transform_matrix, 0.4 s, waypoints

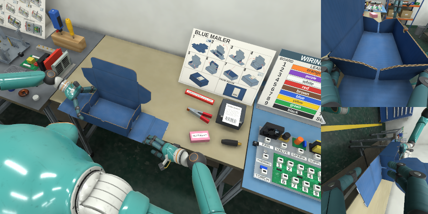R 334 -227 851, 19 86 -48, 10 47 88, 60, tips 0 -39 145, 12 38 147, -12 38 146. L 446 125 836, 3 -88 -47, -100 -3 0, 126, tips 0 96 130, 12 -85 139, -12 -79 143. Base. Camera -74 -380 1734, 57 17 -80, 36 -93 5
right matrix: -0.977 0.103 0.186 0.334 0.213 0.470 0.856 -0.227 0.000 0.876 -0.482 0.851; gripper: 0.060; thumb: 0.000 -0.039 0.145; index: 0.012 0.038 0.147; middle: -0.012 0.038 0.146
left matrix: 0.014 -0.999 0.030 0.446 -0.470 -0.033 -0.882 0.125 0.882 -0.002 -0.471 0.836; gripper: 0.126; thumb: 0.000 0.096 0.130; index: 0.012 -0.085 0.139; middle: -0.012 -0.079 0.143
base: 0.000 0.000 0.000

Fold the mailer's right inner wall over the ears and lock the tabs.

right matrix: -0.979 0.105 0.175 0.367 0.204 0.467 0.860 -0.227 0.008 0.878 -0.478 0.821
left matrix: 0.018 -1.000 0.024 0.446 -0.470 -0.030 -0.882 0.123 0.883 0.005 -0.470 0.830; thumb: 0.000 0.080 0.140; index: 0.012 -0.079 0.142; middle: -0.012 -0.054 0.150
